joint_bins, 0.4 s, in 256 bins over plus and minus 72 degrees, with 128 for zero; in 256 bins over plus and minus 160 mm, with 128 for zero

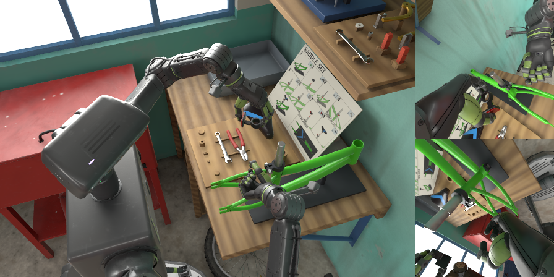R joints 52 22 -50 106 92 -70 148, 399 105 1064, -15 98 10, -6 9 -99, 8, tips 17 31 106, 18 63 108, 7 43 74, -10 40 66, -22 39 59. L joints 79 58 -46 117 84 -89 24, 446 212 1141, 0 0 -100, -85 52 0, 52, tips 15 -13 125, 24 -80 125, 6 -79 125, -10 -43 56, -22 -42 51. Torso joints 438. Base. Camera 153 -462 1898, 14 64 -75, 96 -28 -5

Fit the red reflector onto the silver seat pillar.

128 128 128 128 128 128 128 20 128 128 128 128 128 128 128 128 128 128 128 128 128 128 128 138 109 118 126 107 113 165 98 128 128 128 128 128 128 128 128 128 128 128 128 128 128 128 128 128 128 128
